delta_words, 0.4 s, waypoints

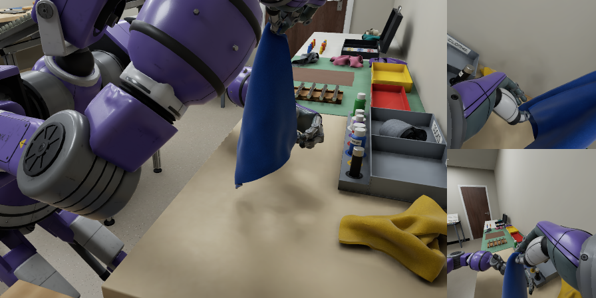R 92 80 621, -11 71 70, 84 -31 45, 0, tips 14 40 125, 23 52 126, 7 47 125, -10 43 56. L 146 309 673, -41 14 -90, -91 0 42, 22, tips 15 -29 125, 23 -65 126, 6 -66 126, -10 -40 66. Base. Camera 455, 0 45 89, 100 0 0

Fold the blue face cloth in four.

R right 0 open 1t504531485i496485493m498487492r500500500 L right 0 close 19t500492500i500512500m500511500r500500500 B500500500
